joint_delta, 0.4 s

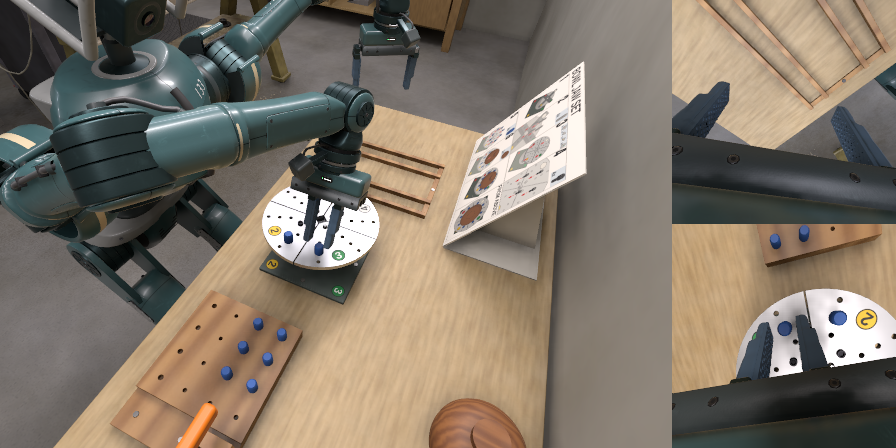R joints 126 8 -113 88 -62 100 -21, 427 -70 143, 0 -41 -91, -100 0 0, 25. L joints 149 65 -125 105 -63 104 158, 380 349 203, 0 1 -100, -84 -54 -1, 106. Torso joints 256. Base. Camera 592 -429 617, -24 62 -75, 91 40 5

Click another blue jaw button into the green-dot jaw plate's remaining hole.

R522678490652477434487500 L500501500501499499500500
